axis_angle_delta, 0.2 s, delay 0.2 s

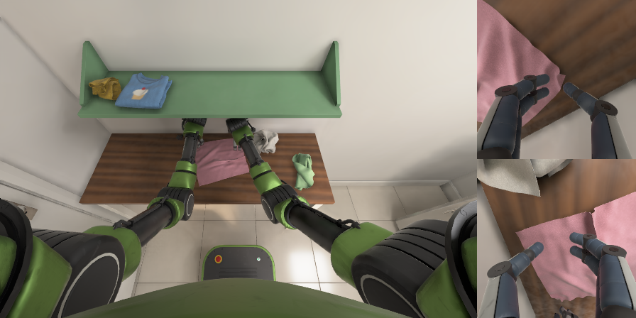R 665 7 857, 0 0 -100, -100 0 0, 40, tips 0 -29 145, 12 28 146, -12 28 146. L 672 228 854, 0 0 -100, 68 73 0, 21, tips 0 19 146, 12 -19 146, -12 -18 147. Base. Camera 104 1 1614, 52 0 -85, 0 -100 0

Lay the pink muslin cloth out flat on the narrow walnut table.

right position: -3.1 -0.6 -0.1; rotation: -0.05 0.08 1.00 0.8; gripper: 2.1; thumb: 0.0 1.0 0.0; index: 0.0 -1.0 0.0; middle: 0.0 -1.0 0.0
left position: -6.0 -1.9 -0.1; rotation: 0.00 0.00 -1.00 6.1; gripper: 1.2; thumb: 0.0 -0.3 -0.1; index: 0.0 0.3 0.0; middle: 0.0 0.3 0.0
base: 0.0 0.0 0.0
